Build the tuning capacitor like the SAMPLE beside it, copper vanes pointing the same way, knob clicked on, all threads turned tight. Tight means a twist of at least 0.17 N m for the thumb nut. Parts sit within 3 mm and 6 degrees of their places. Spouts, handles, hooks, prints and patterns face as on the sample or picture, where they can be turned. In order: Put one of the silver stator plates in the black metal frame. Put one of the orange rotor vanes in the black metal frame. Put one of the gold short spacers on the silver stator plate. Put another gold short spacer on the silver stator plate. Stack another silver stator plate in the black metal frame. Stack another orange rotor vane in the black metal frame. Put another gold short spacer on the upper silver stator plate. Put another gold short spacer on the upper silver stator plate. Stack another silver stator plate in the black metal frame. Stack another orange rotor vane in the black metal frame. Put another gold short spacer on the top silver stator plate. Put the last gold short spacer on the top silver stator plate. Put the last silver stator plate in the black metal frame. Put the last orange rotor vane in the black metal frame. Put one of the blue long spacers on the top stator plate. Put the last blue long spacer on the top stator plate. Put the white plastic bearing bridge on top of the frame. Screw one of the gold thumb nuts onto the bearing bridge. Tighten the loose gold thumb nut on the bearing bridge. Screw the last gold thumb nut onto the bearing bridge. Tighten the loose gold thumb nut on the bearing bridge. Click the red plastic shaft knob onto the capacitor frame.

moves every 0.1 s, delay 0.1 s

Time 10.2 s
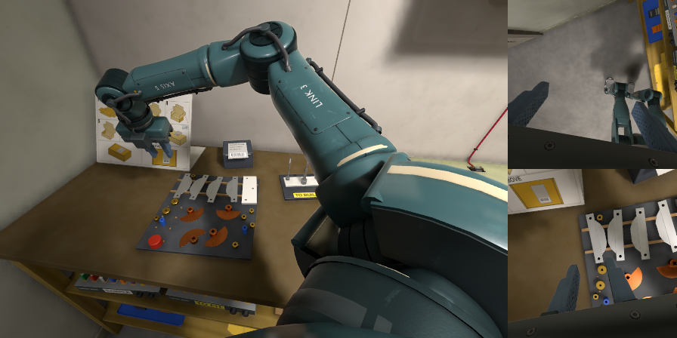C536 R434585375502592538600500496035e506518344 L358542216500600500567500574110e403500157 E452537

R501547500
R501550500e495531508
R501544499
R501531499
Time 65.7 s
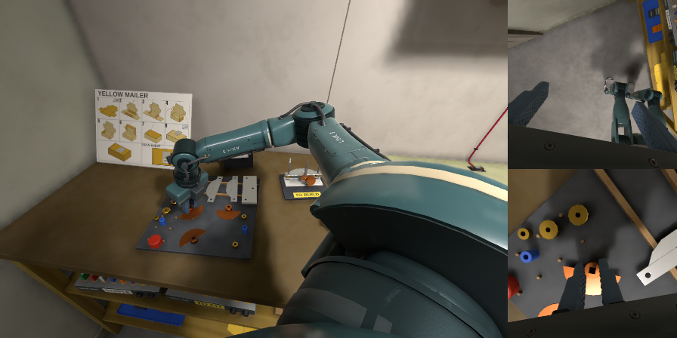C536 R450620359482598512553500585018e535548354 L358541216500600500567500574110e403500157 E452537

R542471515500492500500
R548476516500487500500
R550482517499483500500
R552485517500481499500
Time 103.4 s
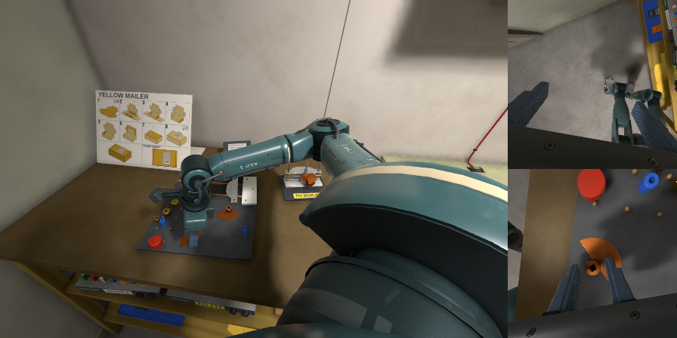C536 R458624332480598494472500596033e542560352 L358542216500600500567500574110e403501157 E452537

R500506500
R500503500
hold
R500499500500500500476
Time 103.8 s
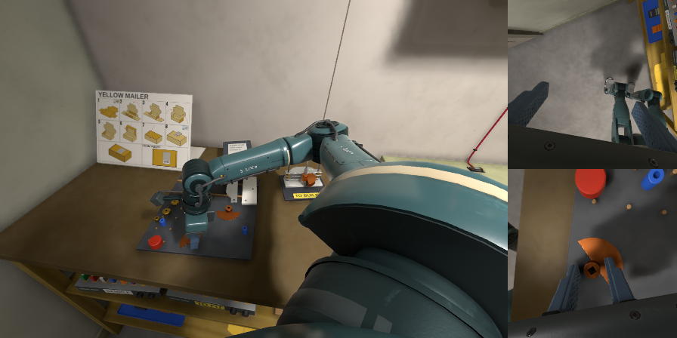C536 R458626332480598494472500596033e542560352 L358542216500600500567500574110e403501157 E452537

hold
R500500500
hold
hold
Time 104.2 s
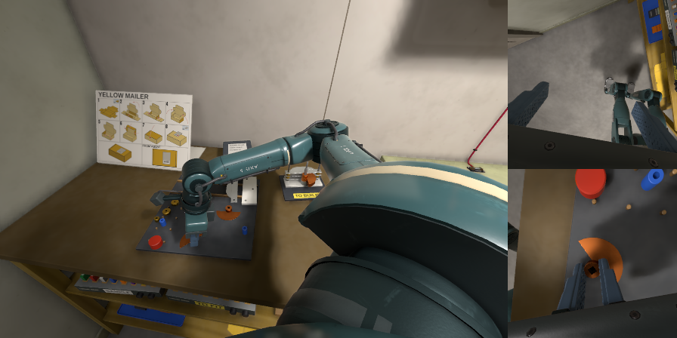C536 R458626332480598494472500596018e542560352 L358542216500600500567500574110e403501157 E452537

hold
R500492500
R502483502
R512472509500502500500
R525468516500506500500
R535470523500514500500
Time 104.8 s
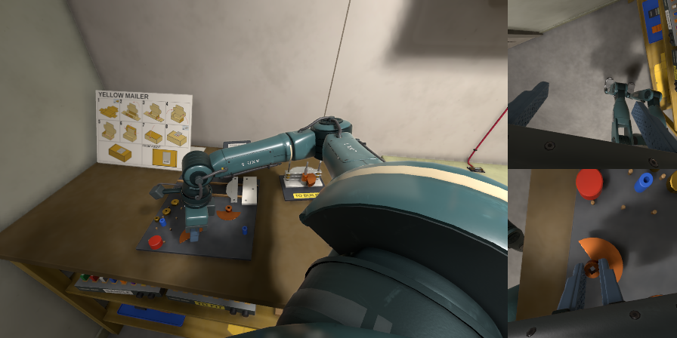C536 R461617334480598495474500597018e548556352 L358542216500600500567500574110e403501157 E452537

R540477527500522500500
R539484527500529500500
R537487525500532500500
R536490524500533500500
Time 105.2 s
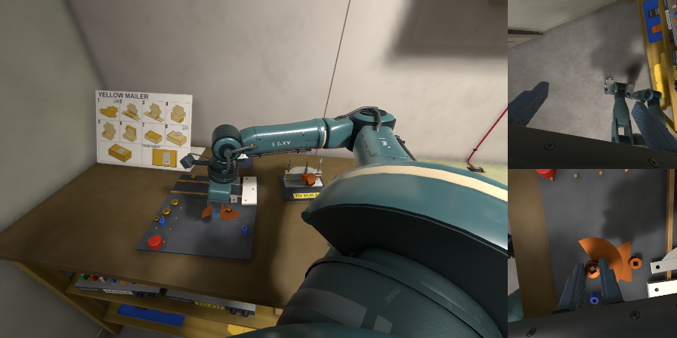C536 R477608345479598502508500600018e566550346 L358542216500600500567500574110e403501157 E452537

R536491525500534500500
R536491525500533499500
R536491525500533499500
R536492524500533500500
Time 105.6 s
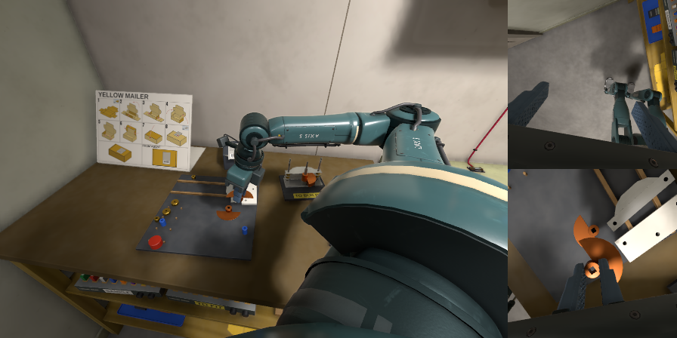C536 R492604355482598511554500584018e578547339 L358542216500600500567500574110e403501157 E452537

R536492525500533500500
R536492524500533500500
R536491525500534500500
R536491525500534500500
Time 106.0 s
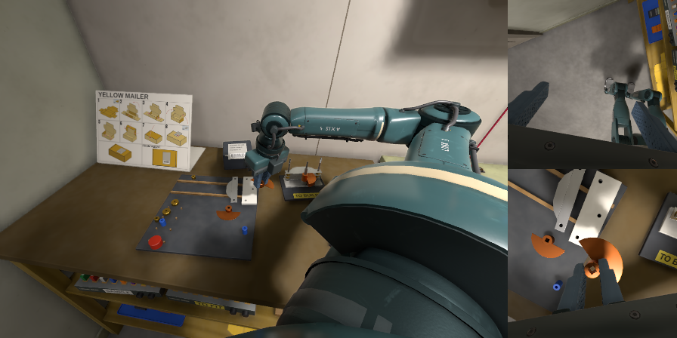C536 R508601366489598518587501549018e587544332 L358542216500600500567500574110e403501157 E452537

R536492525500533499500
R536493524500532499500e510501492
R537492525500533500500
R540493527500531500500
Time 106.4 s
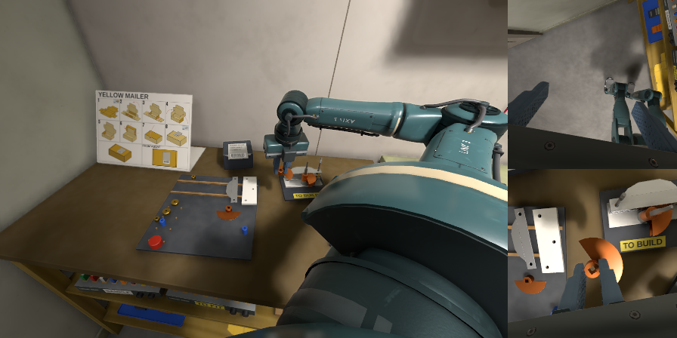C536 R523597376499598521600500503018e591543328 L358542216500600500567500574110e403501157 E452537

R542494529500527500500
R540498527500518500500
R534501523500510500500
R523504516
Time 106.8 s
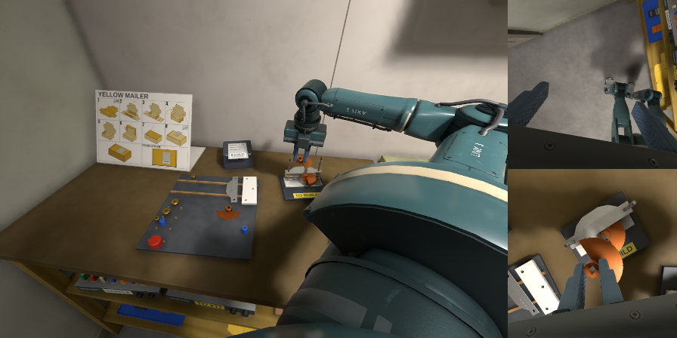C536 R540596387506598519595501469018e593542325 L358542216500600500567500574110e403500157 E452537

R512506509501501499500
R504505503
hold
hold
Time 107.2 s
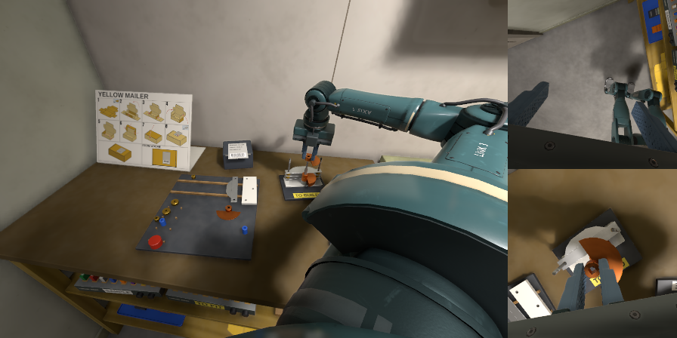C536 R545598391507598520594500467018e593542325 L358542216500600500567500574110e403500157 E452537

hold
R500504500
R500508500
R500513500
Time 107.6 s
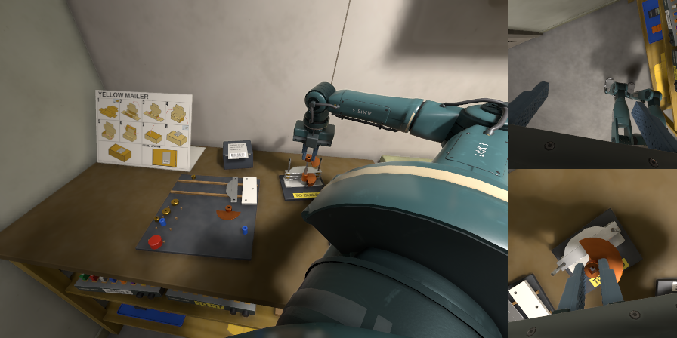C536 R545599391507598520595500467018e593542325 L358542216500600500567500574110e403500157 E452537

R500516500501500500500
R500520500
R500521499
R499519500
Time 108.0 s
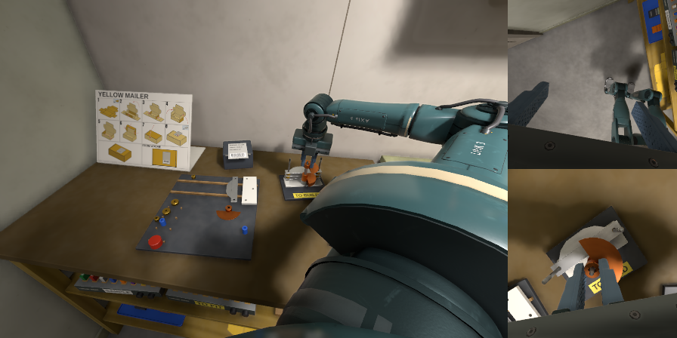C536 R545607390507598521595500467018e593541325 L358542216500600500567500574110e403500157 E452537

R500516500
R500511500
R500507500
R500503500
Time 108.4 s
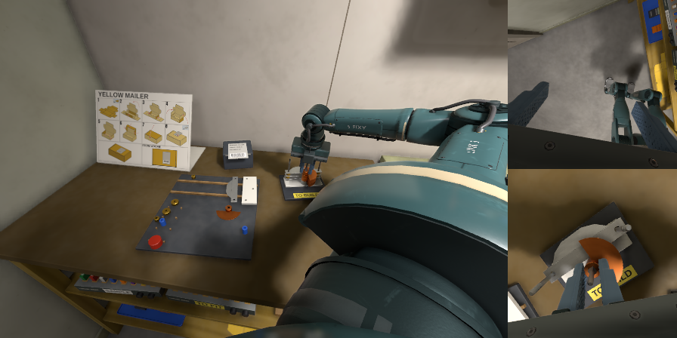C536 R545612390507598521595500467018e592542326 L358542216500600500567500574110e403500157 E452537

hold
hold
R500501500500500500510
R500499500500500500508
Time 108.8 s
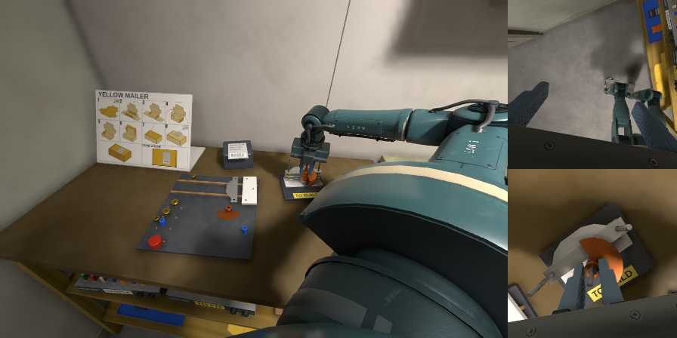C536 R545613390507598521595500467023e592542326 L358542216500600500567500574110e403500157 E452537

R500492500
R499481500e503503498
R497467501
R492458501
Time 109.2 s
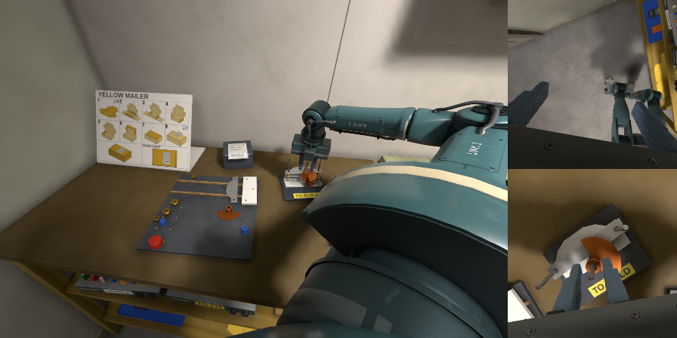C536 R544605391507598521595500467026e593542325 L358542216500600500567500574110e403500157 E452537

R474468502500499500500
R455484504500497500503
R444497506500496500500
R443503506499494500500
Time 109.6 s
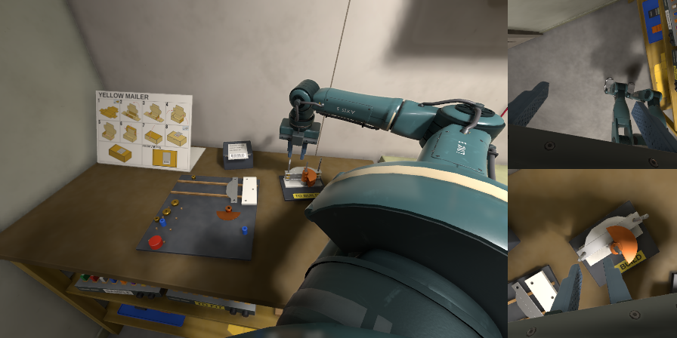C536 R528596393506598521596501471029e585544334 L358543217500600500567500574110e402501157 E452537

R444507505499492500500
R444509505500492500500
R444510505501491500500
R444510505500491500500
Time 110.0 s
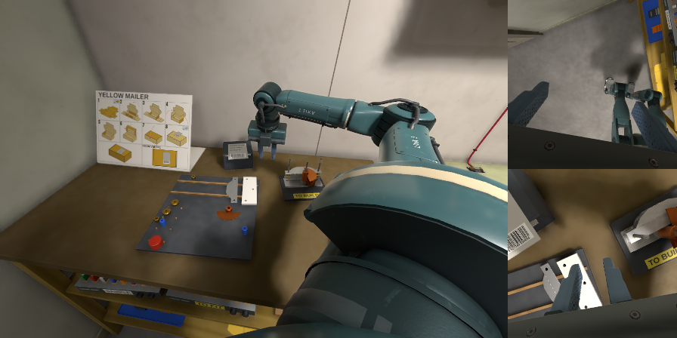C536 R505600395504598521598500482029e568548345 L358543216500600500567500574110e403501157 E452537

R444509505500491500500
R444509505500491500500e453505515
R444510505500491500500e451504512
R444510506500491500500e451504508
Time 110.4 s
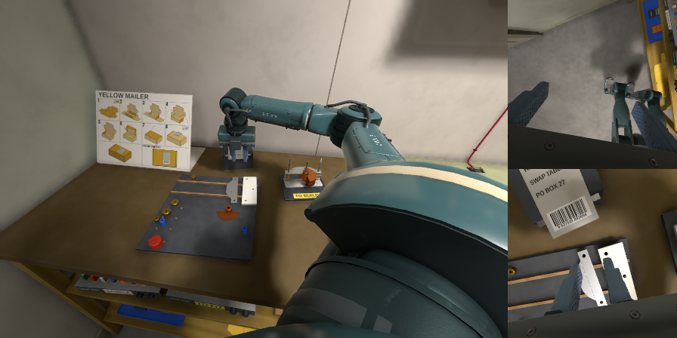C536 R481604397502598521600499495029e548551352 L358543216500600500567500574110e403501157 E452537

R445511505501492500500
R445511505501492501500
R446514505500492501500
R448516505500493500500
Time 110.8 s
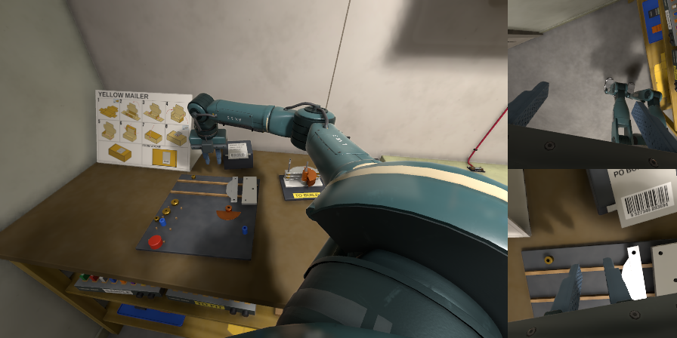C536 R458608399499598521600500507029e526553353 L358542216500600500567500574110e403500157 E452537

R455519504
R463520503501498500500
R477518503
R489514502
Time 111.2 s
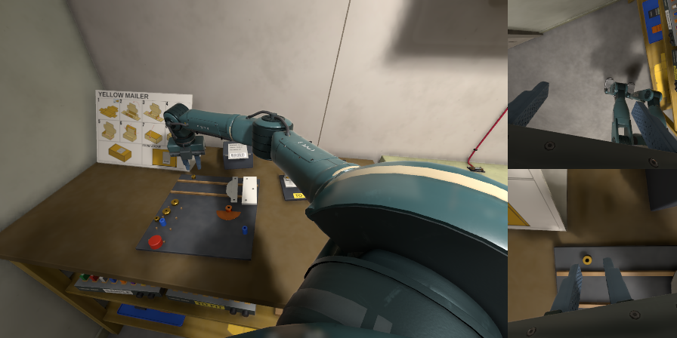C536 R442616401499598522599499512029e506556348 L358542216500600500567500574110e403500157 E452537

hold
R500502500
hold
hold
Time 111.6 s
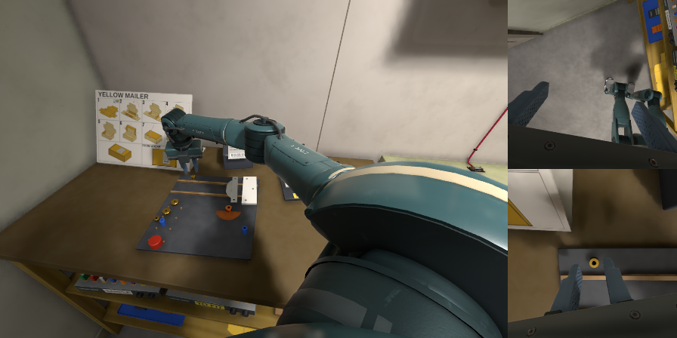C536 R441618401498598522599499512029e505557348 L358542216500600500567500574110e403500157 E452537

R501504500
R501509500
R500512500
R500512500
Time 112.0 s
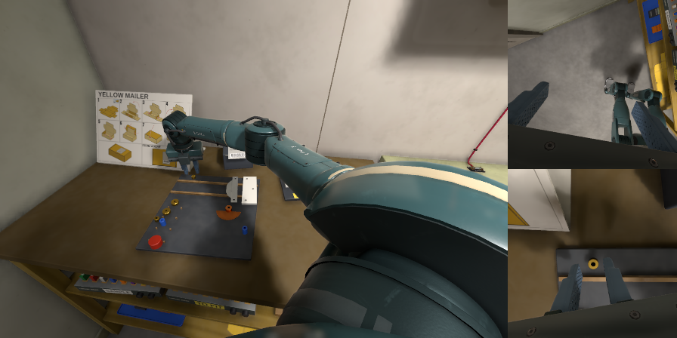C536 R442621401498598522599499511029e505558347 L358542216500600500567500574110e403500157 E452537

R500512500
R500511500
R500508500
R500505500
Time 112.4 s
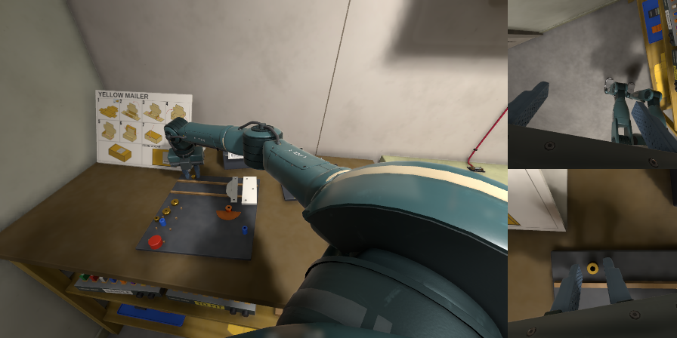C536 R442625401498598522599499511029e504560347 L358542216500600500567500574110e403500157 E452537

R500503500
hold
hold
R500499500500500500478
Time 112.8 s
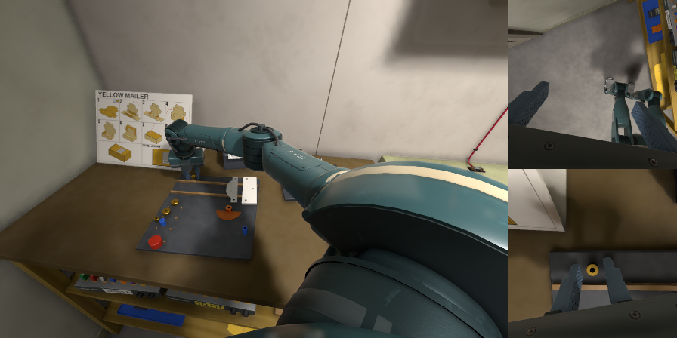C536 R442626401498598522599499512029e504561347 L358542216500600500567500574110e403500157 E452537

hold
hold
hold
hold
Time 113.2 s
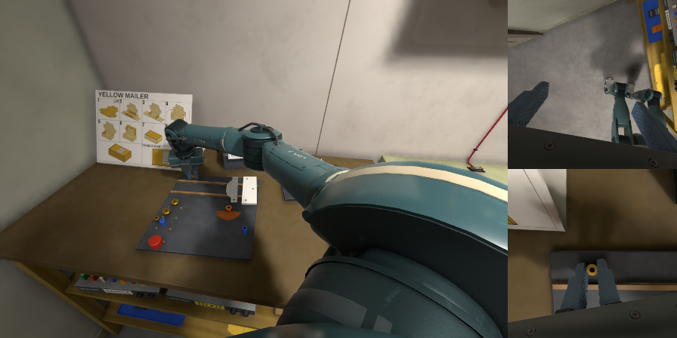C536 R442626401498598522599499512014e504560347 L358542216500600500567500574110e403500157 E452537

hold
R500492500
R503482500
R516472499
R531467499
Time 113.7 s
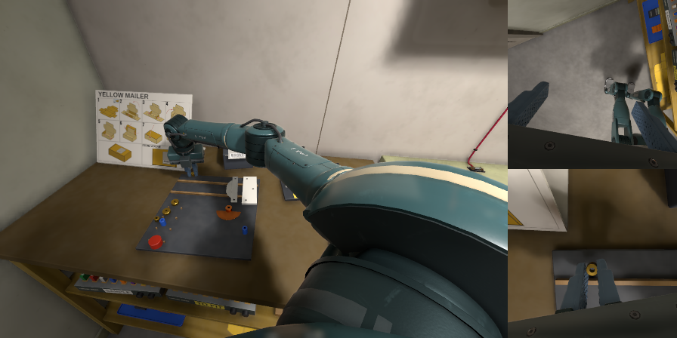C536 R444619400499597522599499512014e509558349 L358542216500600500567500574110e403500157 E452537

R544469499
R550476497499501500500
R554481497499502500500
R556483497
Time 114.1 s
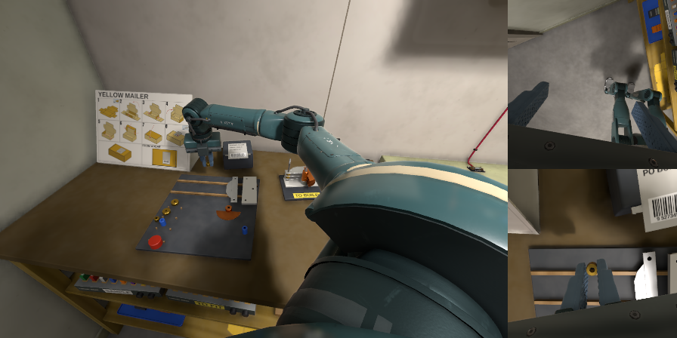C536 R464608400498598522599499510014e532553353 L358542216500600500567500574110e403501157 E452537

R557486497499501500500
R557488497499501500500
R557488497
R557487497500502499500
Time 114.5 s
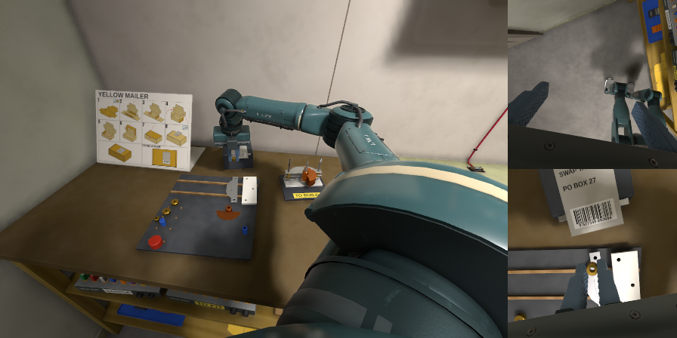C536 R488603398498598521600500509014e555550350 L358542216500600500567500574110e403501157 E452537

R556488496
R556489497
R556491497499501500500
R555492497
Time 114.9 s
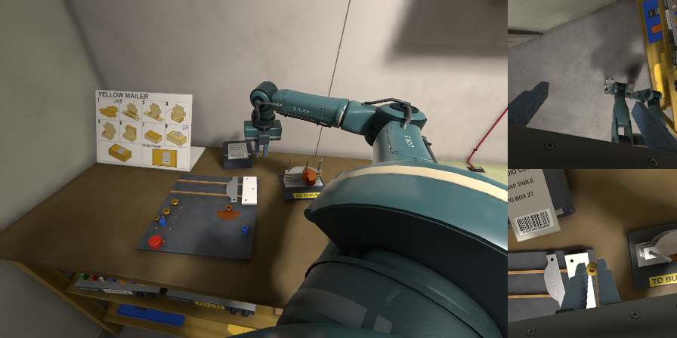C536 R511598397499598521600500507014e574547342 L358542216500600500567500574110e403501157 E452537

R550495497500501500500
R543499498
R529504499
R516507500
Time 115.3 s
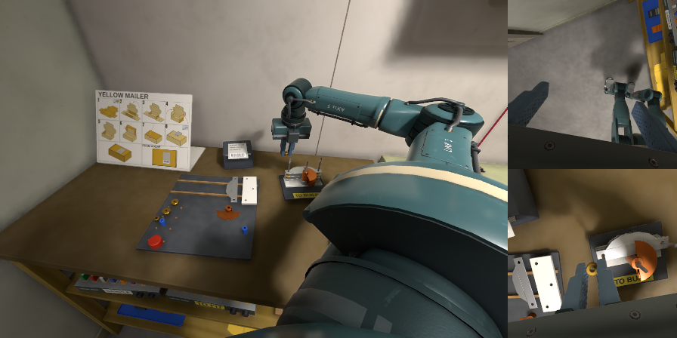C536 R529597396499598521600500506014e586544333 L358542216500600500567500574110e403500157 E452537

R506505500
R502502500
hold
hold
R499500500
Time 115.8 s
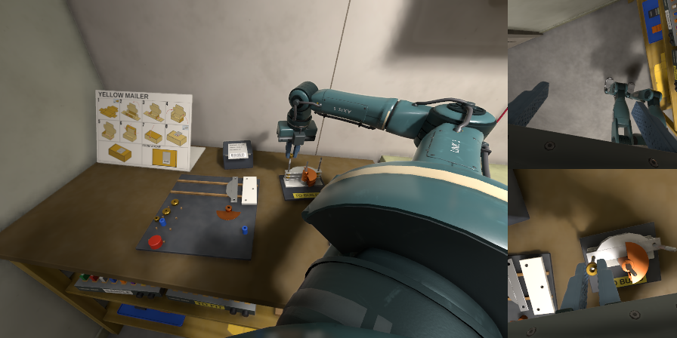C536 R531599396499598521600500506014e587544332 L358542216500600500567500574110e403500157 E452537

R499502500
R499503499
R500505499
R500505500
R500505500
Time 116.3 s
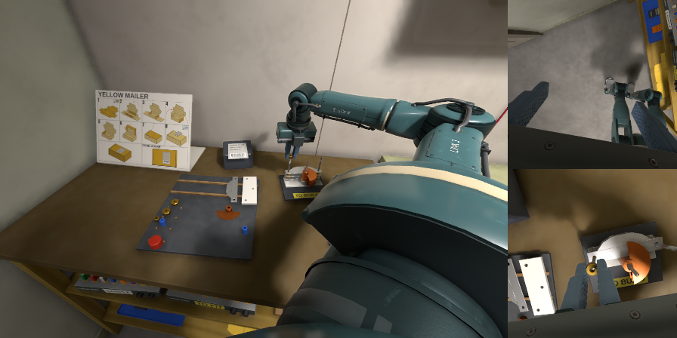C536 R531600395499598521600500506014e587544332 L358542216500600500567500574110e403500157 E452537

R500505500
R500506500
R500506500
R500506500
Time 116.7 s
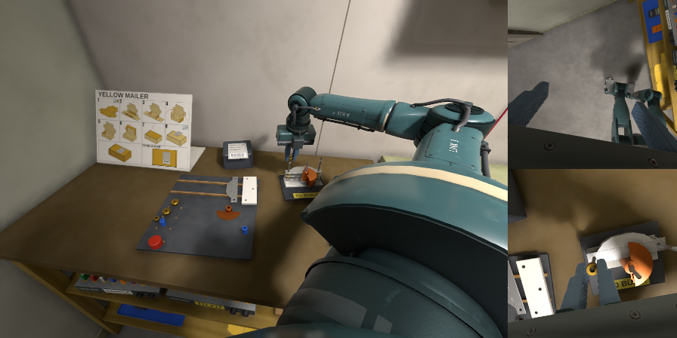C536 R531603395499598521600500506014e587544332 L358542216500600500567500574110e403500157 E452537

R500505500
R500505500
R500505500
R500505500
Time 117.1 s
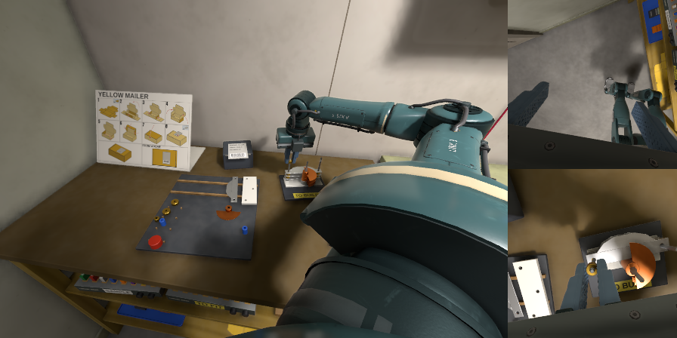C536 R531605395499598521600500506014e587544332 L358542216500600500567500574110e403500157 E452537

R500504500
hold
hold
R500500500
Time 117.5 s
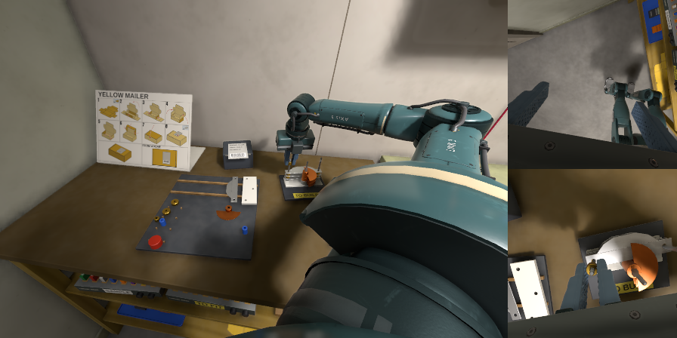C536 R531606395499598521600500506014e586544333 L358542216500600500567500574110e403500157 E452537

hold
R500502500
R500506500
R500510500
R500512500
R500512500
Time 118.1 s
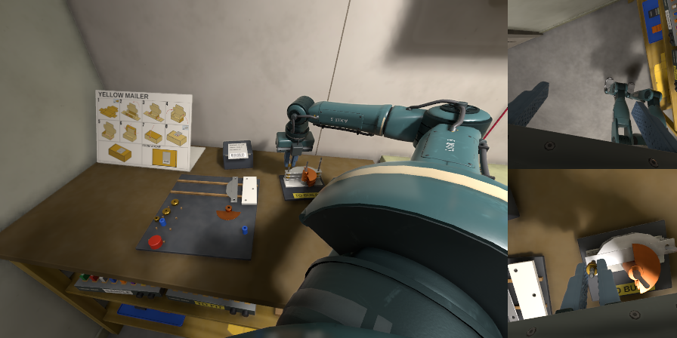C536 R531609395499598521600500506014e586544333 L358542216500600500567500574110e403500157 E452537

R501512500
R501510500501501499500
R500507500
R500504500500500500500
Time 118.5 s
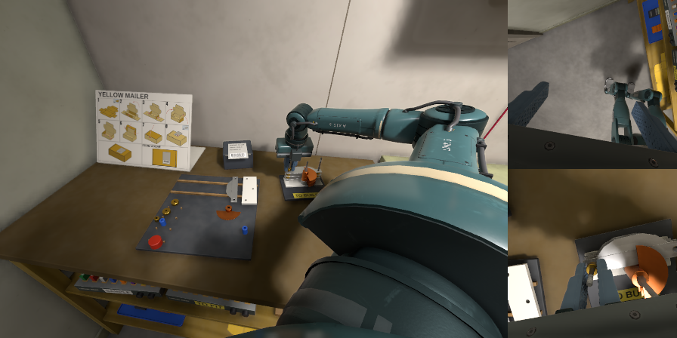C536 R531614395500598522600499505014e586545333 L358542216500600500567500574110e403500157 E452537

hold
hold
hold
R500500500500500500510
R500499500500500500507
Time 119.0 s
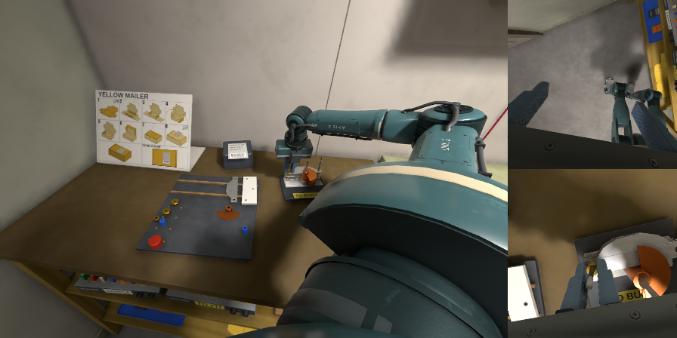C536 R531614395500598521600499505014e586545333 L358542216500600500567500574110e403500157 E452537

R500492500
R500481500
R499466500
R496456498
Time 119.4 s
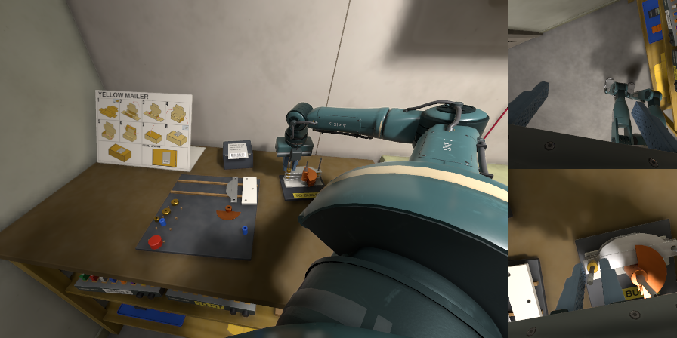C536 R531609395500598521600499505021e586544333 L358542216500600500567500574110e403500157 E452537

R480462491500498500500
R462477484500496500500
R451492479500489499500
R447500478500483500500
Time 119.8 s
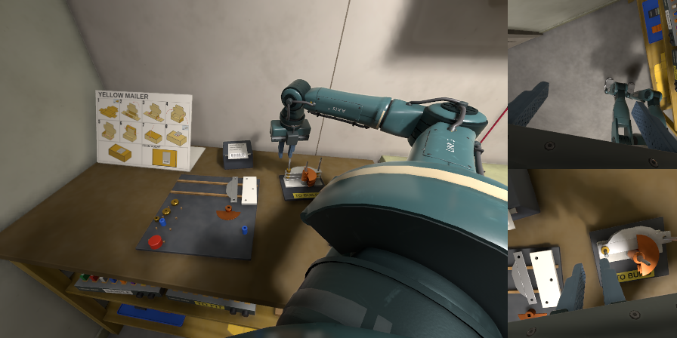C536 R520596391499598522600499510021e582545337 L358542216500600500567500574110e403501157 E452537

R448505477499477500500e477505518
R448507477499473500500e475504517
R448508478500471500500e473503517
R448509478500471500500
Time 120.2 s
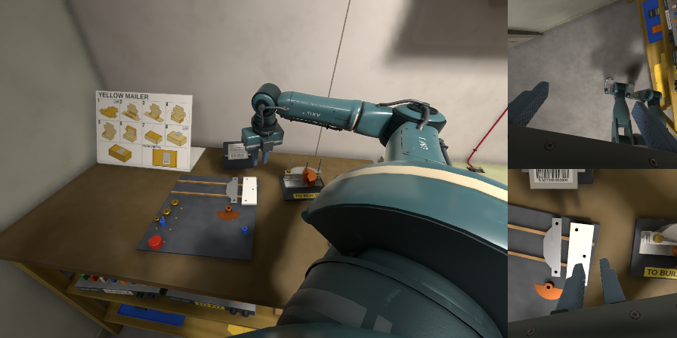C536 R498598381492598519590499543021e571548344 L358543216500600500567500574110e403501157 E452537

R448509478500470501500
R448509477499470501500
R448509478499471500500
R448509478500471500500
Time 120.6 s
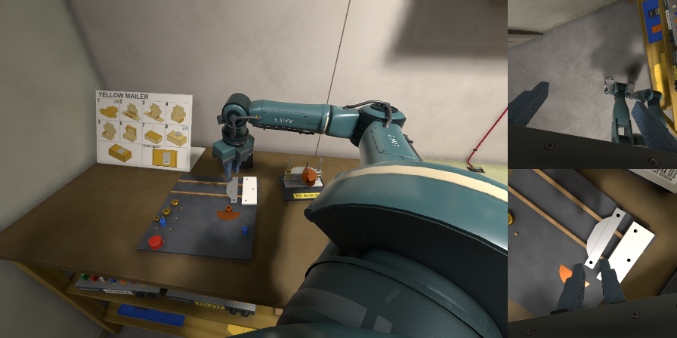C536 R476602372484598514564500577021e556551350 L358542216500600500567500574110e403501157 E452537

R449509477500471500500
R449509477500471500500e456504507
R449510478500471501500
R449510479500472501500
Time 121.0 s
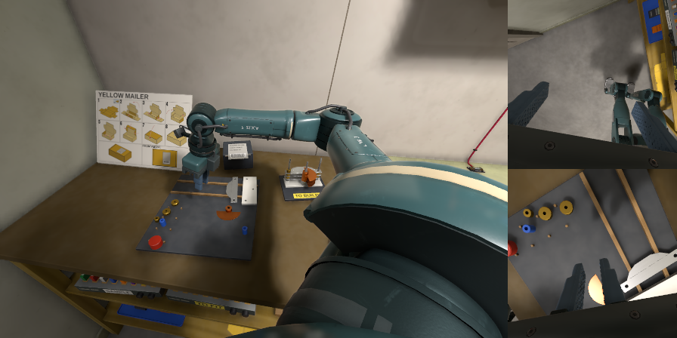C536 R454606363481598506526499597021e538553353 L358542216500600500567500574110e403501157 E452537

R449513478500475500500
R451515478500480500500
R458517481500487501500
R466518485500494501500
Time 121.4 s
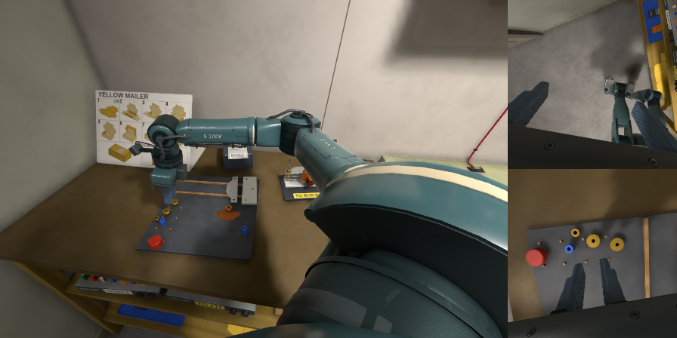C536 R433611354480598499493499600021e518557351 L358542216500600500567500574110e403500157 E452537

R479517491500498500500
R489513496
R497507499
hold
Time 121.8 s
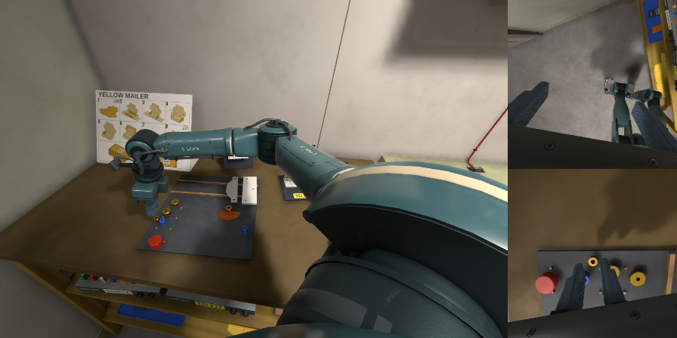C536 R425617350480598498489499599021e512559349 L358542216500600500567500574110e403501157 E452537

R500500500
hold
R500501500
R500504500
R501508500
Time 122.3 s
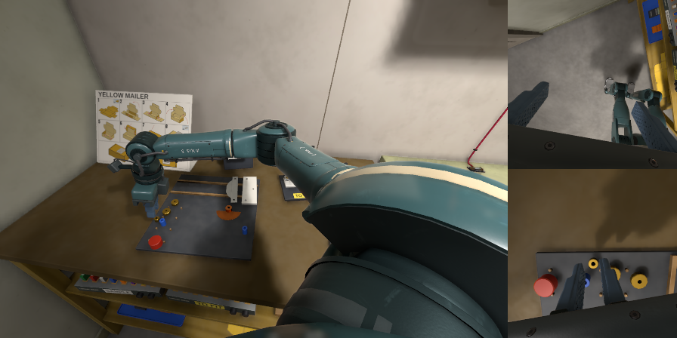C536 R425618350480598498489499599021e512560349 L358542216500600500567500574110e403501157 E452537

R501511500
R501511500500500501500
R500511500
R500511500
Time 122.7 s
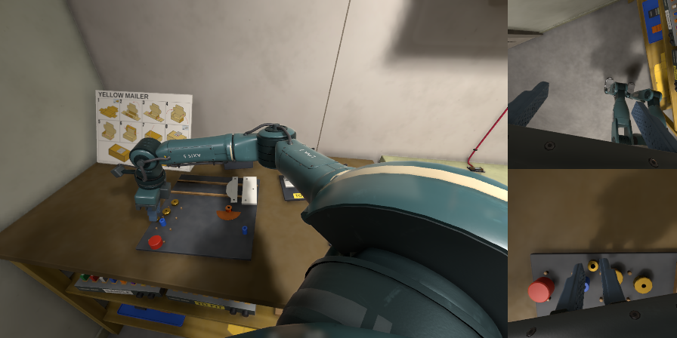C536 R425623350479598498489499599021e512562349 L358542216500600500567500574110e403501157 E452537

R500509500
R500505500
R500502500
hold
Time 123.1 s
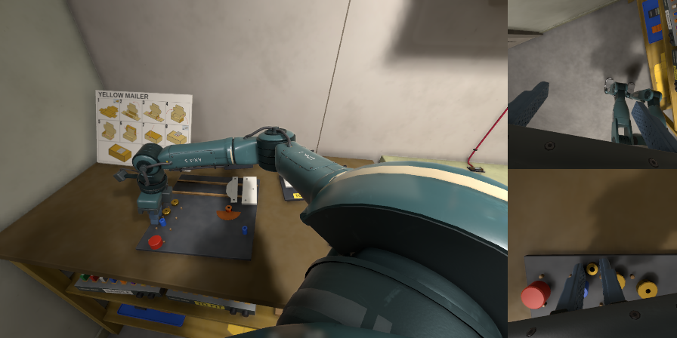C536 R425625350479598498489499599021e512563349 L358542216500600500567500574110e403501157 E452537

R500500500500500500486
hold
hold
hold
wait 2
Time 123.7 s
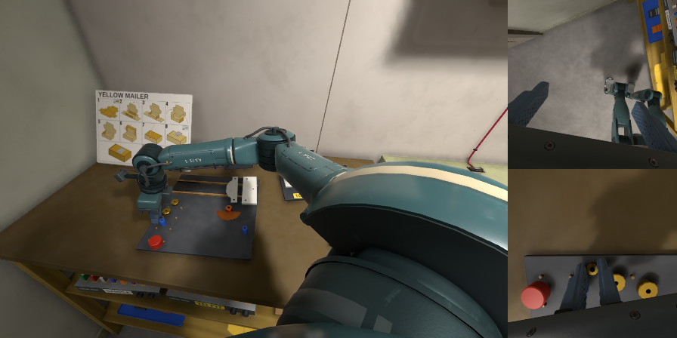C536 R425625350479598498489499599014e512563349 L358542216500600500567500574110e403501157 E452537

hold
hold
R500492500
R503482502
R516472506
